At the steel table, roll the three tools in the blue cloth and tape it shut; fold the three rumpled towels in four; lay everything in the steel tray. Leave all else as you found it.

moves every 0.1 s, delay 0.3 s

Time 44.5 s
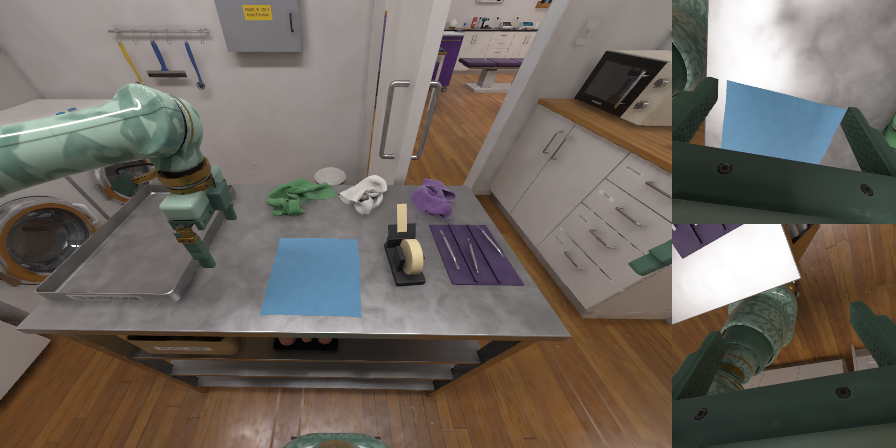C545 R624576296477597501596523481110e639528223 L445582323500600500499500600110e385534283 E500545

R458512537501493492500e488510552
R462505533502493491500e485503548
R466501528503494490500e484499542
R472498523504495491500e484495535
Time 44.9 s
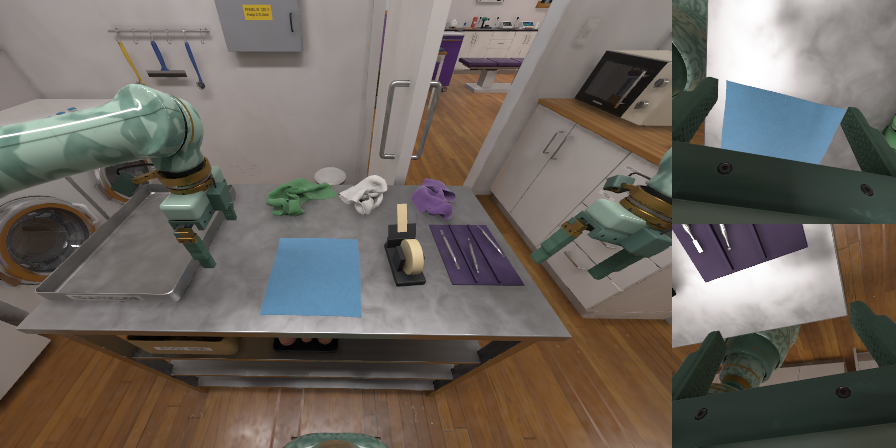C545 R606590313479598495597520488110e638543246 L445583323500600500499500600110e385534283 E500545

R480496517503496492500e488494524
R487496512503497494500e490494518
R493498506502498497500
R497499502
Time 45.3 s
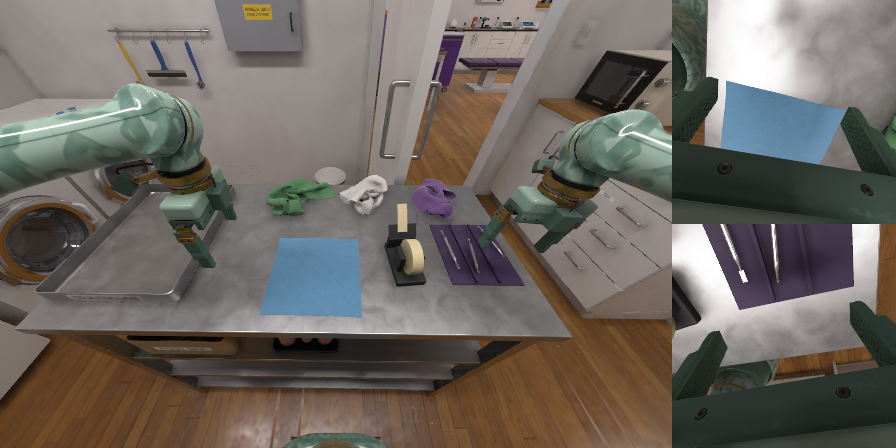C545 R591591326494600497600506498110e631543265 L445582322500600500499500600110e386534283 E500545

hold
hold
hold
hold
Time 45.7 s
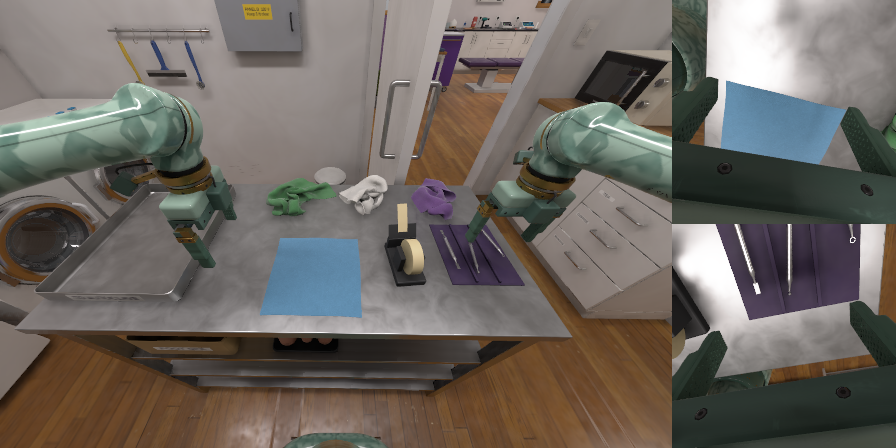C545 R587590330500600500600500501110e628541270 L445582322500600500499500600110e385534283 E500545

R499502502
R497506505500500500473
R493512511
R490517517501501500461
R488522521
R488524523500500500474
